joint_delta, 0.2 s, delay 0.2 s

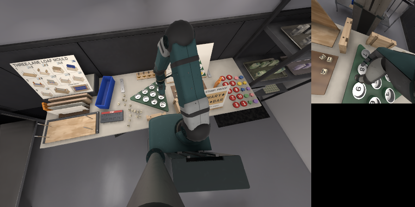R joints -17 47 114 38 -146, 420 76 105, 30 -26 -92, -92 19 -35, 20, tips 15 23 124, 15 72 126, 6 44 74. Torso joints 827. Base. Head -3 68. Camera -3 170 893, 37 -2 -93, -5 -100 0

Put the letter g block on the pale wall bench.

R658554408649362501t500500500i500499500m500500500 B500500500
